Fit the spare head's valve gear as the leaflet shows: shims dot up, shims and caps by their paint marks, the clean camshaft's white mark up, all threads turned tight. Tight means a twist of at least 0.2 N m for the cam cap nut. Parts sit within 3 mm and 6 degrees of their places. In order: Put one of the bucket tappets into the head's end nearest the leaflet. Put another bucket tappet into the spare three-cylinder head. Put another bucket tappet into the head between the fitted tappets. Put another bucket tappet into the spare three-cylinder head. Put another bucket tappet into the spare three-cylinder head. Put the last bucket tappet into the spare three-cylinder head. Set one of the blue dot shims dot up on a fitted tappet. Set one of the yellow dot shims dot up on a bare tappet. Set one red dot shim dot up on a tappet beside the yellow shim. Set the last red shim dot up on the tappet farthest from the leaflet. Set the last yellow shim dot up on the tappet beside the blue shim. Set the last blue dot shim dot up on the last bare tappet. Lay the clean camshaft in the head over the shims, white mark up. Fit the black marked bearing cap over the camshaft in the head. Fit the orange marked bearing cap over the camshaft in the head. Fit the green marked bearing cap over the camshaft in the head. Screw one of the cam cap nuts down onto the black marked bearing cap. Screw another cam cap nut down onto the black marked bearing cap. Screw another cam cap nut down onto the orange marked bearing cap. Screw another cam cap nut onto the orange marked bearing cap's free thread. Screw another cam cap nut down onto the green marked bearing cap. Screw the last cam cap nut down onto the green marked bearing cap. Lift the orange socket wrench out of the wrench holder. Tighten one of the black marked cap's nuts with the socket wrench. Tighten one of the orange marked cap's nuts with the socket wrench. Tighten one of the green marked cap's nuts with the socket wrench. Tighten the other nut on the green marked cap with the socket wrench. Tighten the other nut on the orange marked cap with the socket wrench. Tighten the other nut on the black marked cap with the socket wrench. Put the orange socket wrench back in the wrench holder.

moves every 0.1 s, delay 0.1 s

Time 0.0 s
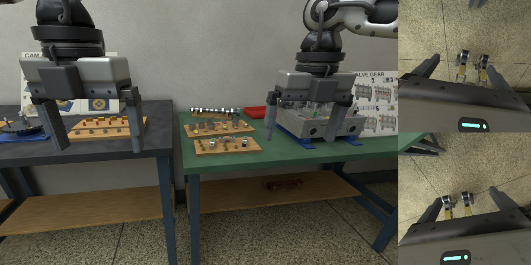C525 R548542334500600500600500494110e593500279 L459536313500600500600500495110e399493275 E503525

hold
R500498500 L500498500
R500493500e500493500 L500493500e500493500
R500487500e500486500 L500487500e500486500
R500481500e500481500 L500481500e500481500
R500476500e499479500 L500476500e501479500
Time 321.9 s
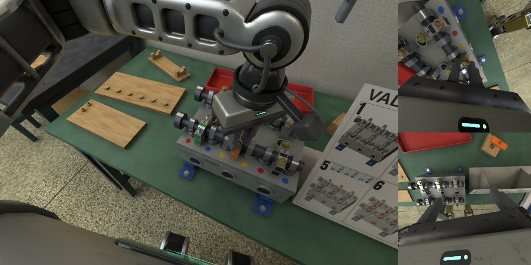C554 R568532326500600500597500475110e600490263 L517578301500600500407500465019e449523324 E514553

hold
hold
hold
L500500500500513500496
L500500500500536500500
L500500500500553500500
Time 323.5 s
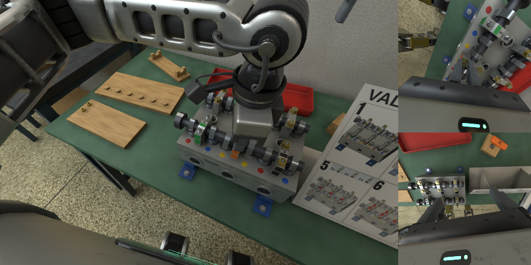C554 R567532326500600500597500475110e600490263 L517579301500600500526500596012e449527324 E514553

L500500500500559500500
L500500500500559501500
L500500500500558501500
L500500500500558500500
L500500500500559500500
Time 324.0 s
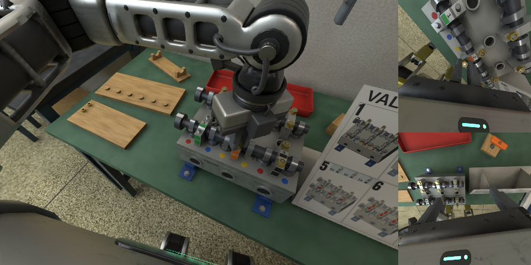C554 R568532326500600500597500475110e600490263 L517579301500600500598500521012e449528324 E514553

L500500500500559500500
L500500500500559500500
L500500500500559500500
L500500500500559500500
L500500500500559500500
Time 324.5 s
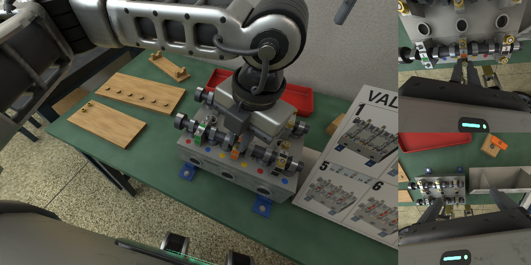C554 R568532326500600500597500475110e600490263 L517579301500600500564500423012e449529324 E514553

L500500500500559500500
L500500500500545500500
L500500500500522500500
L500500500500506500510
L500500500500501500507
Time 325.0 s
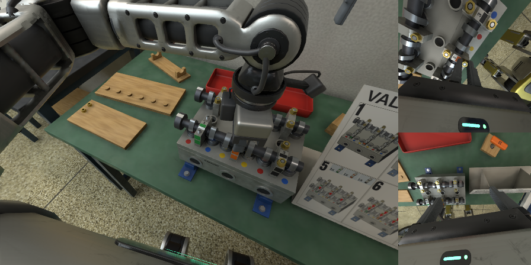C554 R568532326500600500597500475110e600490263 L517579301500600500485500401012e449530324 E514553

hold
hold
L500500500500488500500
L500500500500467500500
L500500500500452500500
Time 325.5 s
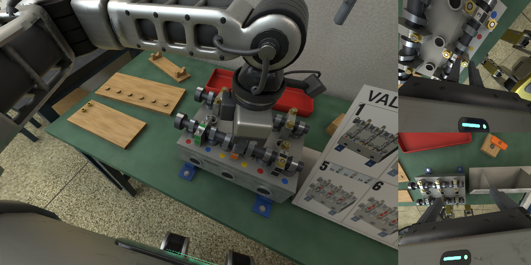C554 R568532326500600500597500475110e600490263 L517579301500600500490500400019e449530324 E514553

L500500500500448500500
L500500500500448500500
L500500500500447500500
L500500500500447500500e499495500
L500500500500447500500
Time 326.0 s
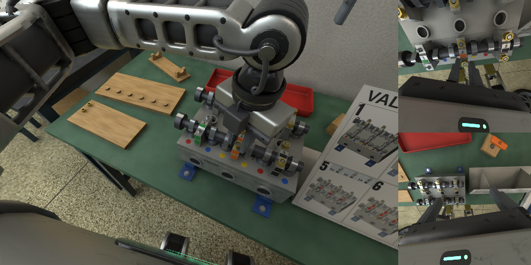C554 R568532326500600500597500475110e600490263 L517579301500600500574500433019e449529324 E514553

L500500500500447500500
L500500500500447500500
L500500500500447500500
L500500500500447500500
L500500500500448500500
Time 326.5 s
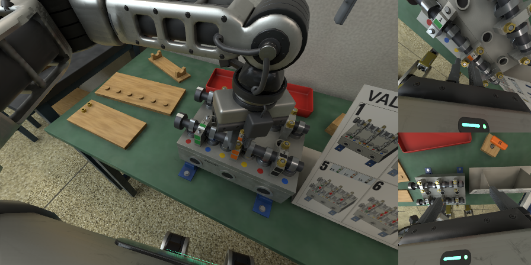C554 R568532326500600500597500475110e600490263 L518579301500600500597500525019e449528324 E514553

L500500500500448499500
L500500500500447499500
L500500500500447500500
L500500500500459500500
L500500500500480500500
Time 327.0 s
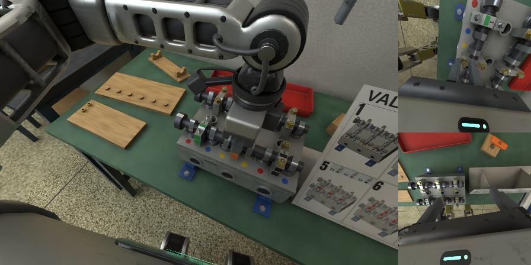C554 R568532326500600500597500475110e600490263 L518579301500600500533500594019e449527324 E514553

hold
hold
L500500500500500500489
hold
hold
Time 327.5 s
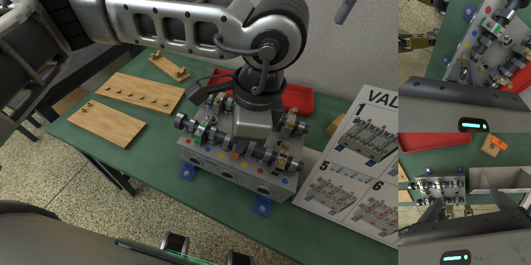C554 R567532326500600500597500475110e600490263 L517579301500600500516500599012e449527324 E514553

hold
L500500500500504500496
L500500500500522500500
L500500500500541500500
L500500500500551500500
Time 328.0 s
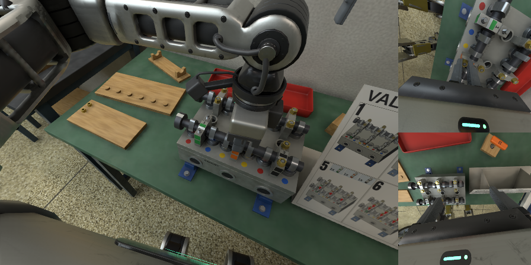C554 R568532326500600500597500475110e600490263 L517579301500600500537500593012e449527324 E514553

L500500500500553500500
L500500500500553500500
L500500500500552500500
L500500500500552500500
L500500500500553500500
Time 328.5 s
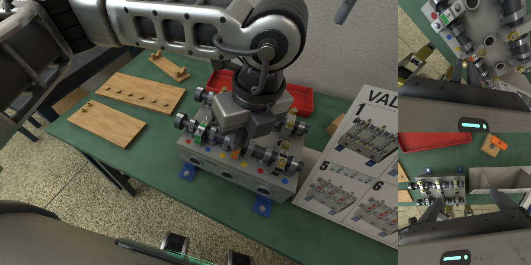C554 R568532326500600500597500475110e600490263 L517579301500600500598500522012e449528324 E514553

L500500500500553500500
L500500500500553500500
L500500500500553500500
L500500500500553500500
L500500500500553500500
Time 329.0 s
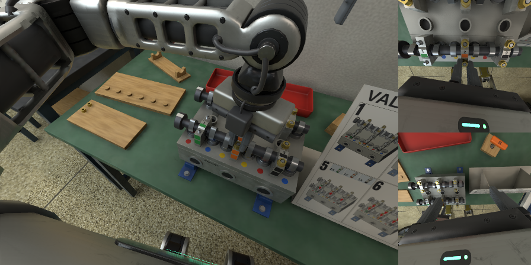C554 R568532326500600500597500475110e600490263 L517579301500600500572500431012e449529324 E514553

L500500500501553500500e500497500
L500500500501553500500
L500500500500549500500
L500500500500531500500
hold
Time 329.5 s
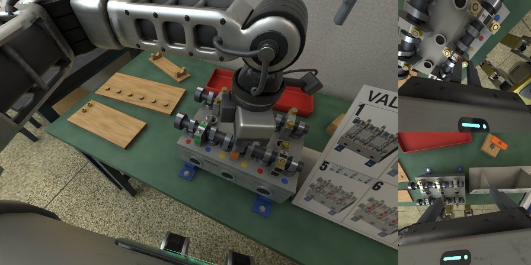C554 R567533326500600500597500475110e600490263 L517579301500600500488500401012e449529324 E514553

hold
L500500500500500500500
hold
L500500500500500500510
L500500500500500500507
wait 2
